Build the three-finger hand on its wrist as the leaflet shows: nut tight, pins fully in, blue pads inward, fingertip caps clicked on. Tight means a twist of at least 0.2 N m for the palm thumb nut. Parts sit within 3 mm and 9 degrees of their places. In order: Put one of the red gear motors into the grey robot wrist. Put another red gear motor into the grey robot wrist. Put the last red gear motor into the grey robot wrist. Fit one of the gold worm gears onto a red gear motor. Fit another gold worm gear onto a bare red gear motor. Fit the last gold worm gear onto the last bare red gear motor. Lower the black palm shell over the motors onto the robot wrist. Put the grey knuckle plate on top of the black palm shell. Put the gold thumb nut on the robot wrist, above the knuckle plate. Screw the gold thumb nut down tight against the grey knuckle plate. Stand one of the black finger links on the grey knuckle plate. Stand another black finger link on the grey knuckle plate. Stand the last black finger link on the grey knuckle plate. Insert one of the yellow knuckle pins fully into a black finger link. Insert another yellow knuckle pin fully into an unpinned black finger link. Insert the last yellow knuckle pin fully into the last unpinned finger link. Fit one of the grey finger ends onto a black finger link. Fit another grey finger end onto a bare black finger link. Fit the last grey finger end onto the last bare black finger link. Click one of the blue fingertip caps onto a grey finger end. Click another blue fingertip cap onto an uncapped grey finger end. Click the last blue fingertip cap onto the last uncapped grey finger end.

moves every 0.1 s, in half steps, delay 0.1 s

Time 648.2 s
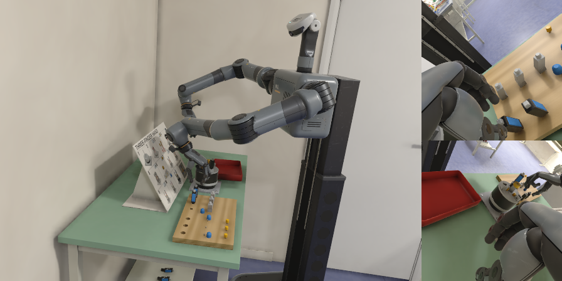C517 R488625704500600500535500406036t517520623i526573625m506573624r487540566e550532720 L501642584499600501400499510031t517477624i526429625m506430625r487459567e538570533

L500520500498498499500
L500534500
L499540502
L499534502
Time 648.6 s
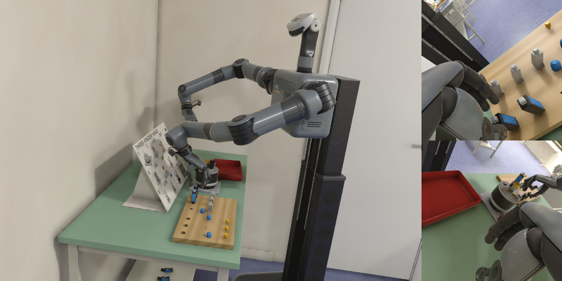C517 R488625704500600500535500406036t517520623i526573625m506573624r487540566e550532720 L501648584500600500400500509031t517477624i526429625m506430625r487459567e539572537

L500522500
L501510498
hold
hold
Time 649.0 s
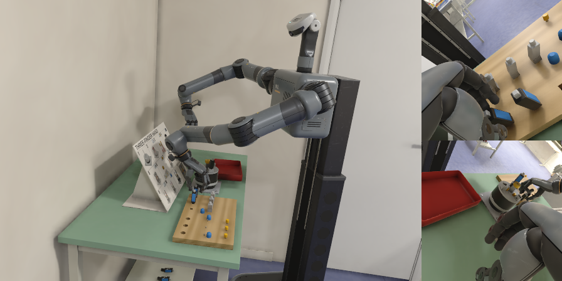C517 R488625704500600500535500406036t517520623i526573625m506573624r487540566e550532720 L501651584500600500400500509031t517477624i526429625m506430625r487459567e539573538

Lt500495500i500505500m500503500
Lt500493500i499507500m500505500
Li499508500m500505500
Lt500494500i499508500m500506500
Lt500495500i499508500m500506500
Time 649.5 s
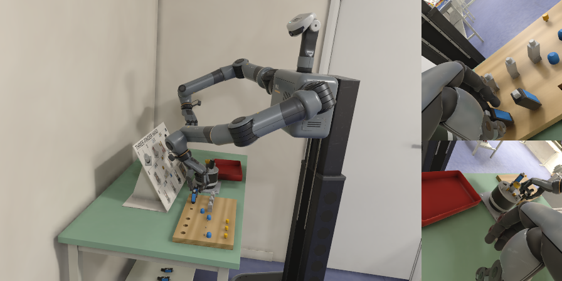C517 R488625704500600500535500406036t517520623i526573625m506573624r487540566e550532720 L500651584500600500400500509019t517471624i525437625m506434625r487459567e539573538

Lt500499500i500504499m500506500
Lt500497499i500504498m500501499
Lt501487496i499508497m500504498r500500499
Lt503476492i499512496m500507496r500500497
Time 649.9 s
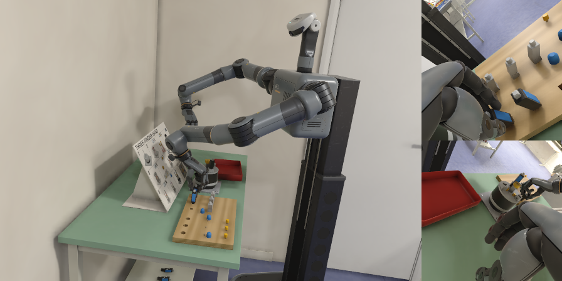C517 R488625704500600500535500406036t517520623i526573625m506573624r487540566e550532720 L500651584500600500400500509015t516471624i525440625m506438625r487459567e539573538

Lt504471489i499516495m500512495
Li499516494r500500497
Li499517494r500500497
Lr500500497
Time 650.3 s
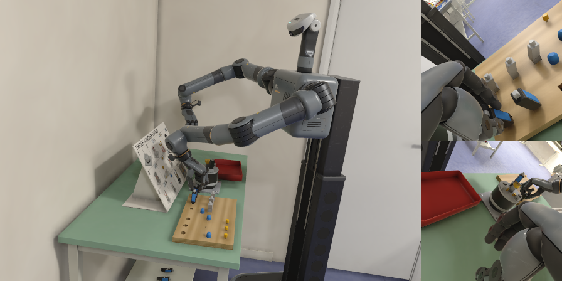C517 R488625704500600500535500406036t517520623i526573625m506573624r487540566e550532720 L501651584500600500400500509012t516468624i525440625m506439624r487459563e539573538

Lr500500497
hold
L500498500r500499497
L500492500
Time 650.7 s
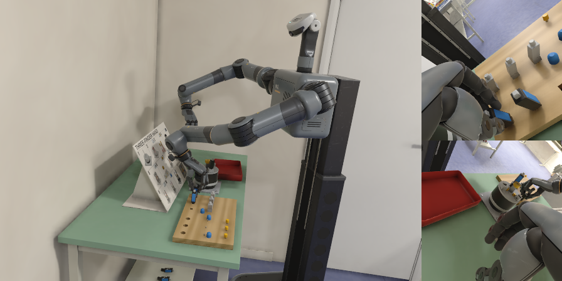C517 R488625704500600500535500406036t517520623i526573625m506573624r487540566e550532720 L501651584500600500400500509012t516468624i525440626m506439625r487459560e539573538

L500486500
L499474502500498500500r500499498
L500462506500494500500
L501454518501482503500e493480480
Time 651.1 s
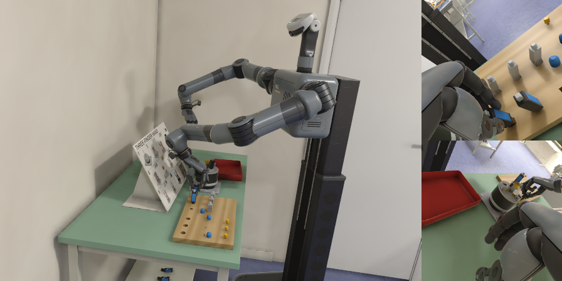C517 R488625704500600500535500406036t517520623i526573625m506573624r487540566e550532720 L500647584500600500400500508012t516468624i525440626m506439625r487458557e539571536

L501452529500470504500
L503454546500454506500
L501458561499440508500
L502460570497430507500
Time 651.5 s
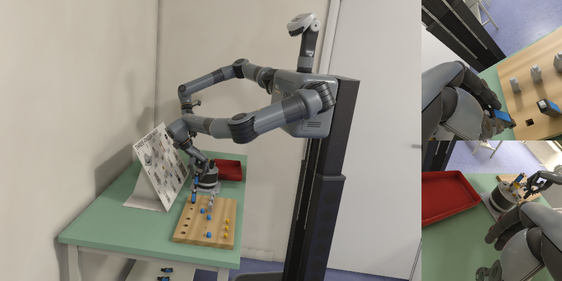C517 R488625704500600500535500406036t517520623i526573625m506573624r487540566e550532720 L501637592496600499402496481012t516468624i525440626m506439625r486458556e539569532

L503460574497426507500
L502462576497426507500
L502462576495426507500e498494495
L500462575493426506500
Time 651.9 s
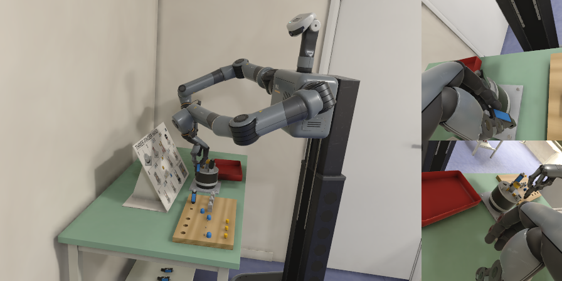C517 R488625704500600500535500406036t517520623i526573625m506573624r487540566e550533720 L500629608493599492426489433012t516468624i525440626m506439625r486458556e539569530

L500462575493428506500
L500470571493434506500
L500480560494440504500
L501494546497454503500
